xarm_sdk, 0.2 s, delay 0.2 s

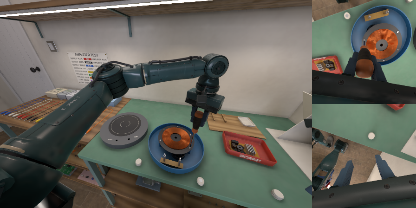R 368 -310 175, -1 -1 -100, 64 -77 0, 54. L 470 -9 213, 0 1 -100, 39 92 1, 29. Base. Camera 114 32 481, 80 30 -51, 35 -94 0
right.set_servo_cartesian([367.5, -310.0, 175.0, -180.0, 0.7, 39.5])
right.set_gripper_position(417)
left.set_servo_cartesian([469.6, -9.3, 212.7, 179.7, -0.2, 156.8])
left.set_gripper_position(223)
base.move(0.0, 0.0, 0.0)

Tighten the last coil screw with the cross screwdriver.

right.set_servo_cartesian([367.3, -310.2, 175.0, -180.0, 0.7, 39.5])
left.set_servo_cartesian([469.0, -7.4, 215.4, 179.6, -0.1, 209.2])
left.set_gripper_position(0)
